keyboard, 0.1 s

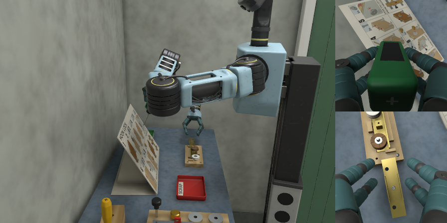R 143 623 1407, -14 77 -62, -97 2 24, 48, tips 18 -32 131, 19 32 131, -19 31 131, -19 -31 131. L -59 345 1100, -30 86 40, 67 49 -55, 35, tips 18 26 130, 19 -25 130, -19 -24 130, -19 24 130. Base. Camera 706, 0 33 94, 100 -1 0

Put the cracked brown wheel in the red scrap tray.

R> a1 r1 s4 e4 L> x15 ring 0 -1 0
